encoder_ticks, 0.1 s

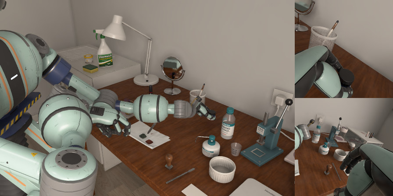R joints 78 17 -94 139 23 -108 115, 394 39 940, 25 23 -94, 97 -2 25, 42, tips 15 18 124, 24 75 125, 6 75 125, -10 41 66. L joints 39 12 -15 56 -38 -60 135, 763 400 799, 81 9 -58, 10 -99 -2, 17, tips 15 -24 124, 15 -67 125, 6 -45 63, -10 -43 56. Torso joints 370. Camera 565 -620 1412, -9 88 -46, 100 9 -3
2933,2244,975,3628,2312,822,3356,42,15,18,124,24,75,125,6,75,125,-10,41,66,2497,2190,1880,2688,1618,1370,3587,17,15,-24,124,15,-67,125,6,-45,63,-10,-43,56,370

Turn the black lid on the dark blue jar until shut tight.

2933,2244,974,3628,2312,822,3356,42,15,18,124,24,75,125,6,75,125,-10,41,65,2520,2179,1875,2606,1589,1406,3638,2,16,-37,121,17,-55,122,6,-45,64,-10,-43,56,369
